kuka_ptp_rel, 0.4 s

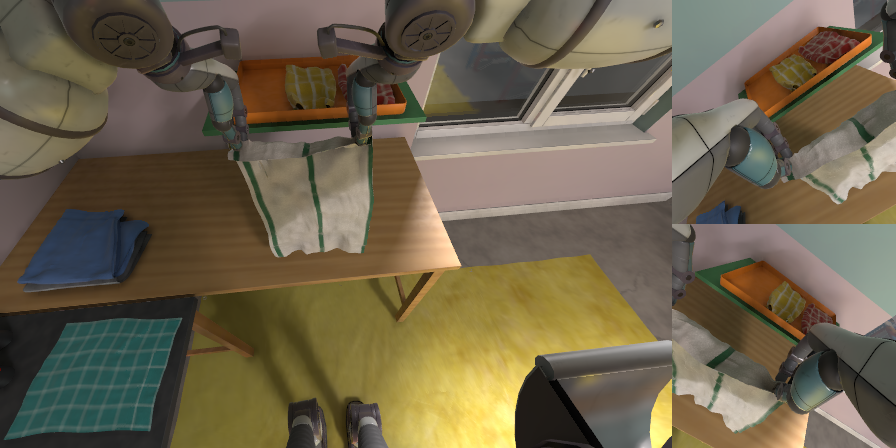R joints 121 50 -100 133 71 -79 83, 529 -98 454, -5 0 -100, 100 5 -5, 0, tips 23 50 151, 30 69 153, 6 70 153. L joints 78 49 -52 133 61 -104 66, 535 141 455, -5 0 -100, -100 5 5, 0, tips 22 -52 151, 30 -71 154, 6 -65 152. Torso joints 558. Base. Head -6 54. Camera 114 -7 748, 58 -6 -81, -10 -100 0

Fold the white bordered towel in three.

R: PTP_REL {A1 0.00, A2 -0.09, A3 0.05, A4 -0.05, A5 0.22, A6 -0.09, A7 0.03}
L: PTP_REL {A1 0.06, A2 0.04, A3 -0.01, A4 0.13, A5 0.10, A6 -0.05, A7 0.12}
